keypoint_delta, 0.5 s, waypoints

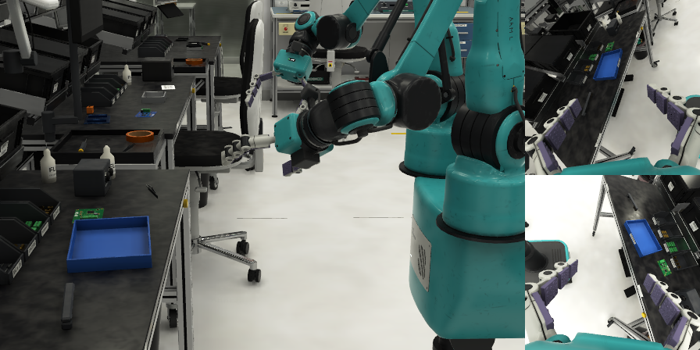R 22 386 1820, -39 71 -59, -91 -18 38, 116. L -13 367 1287, -58 53 63, 81 30 50, 116. Camera 643, 0 29 96, 100 0 0

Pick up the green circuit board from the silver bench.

R343548480517562607530500451 L500500500500500500500500500
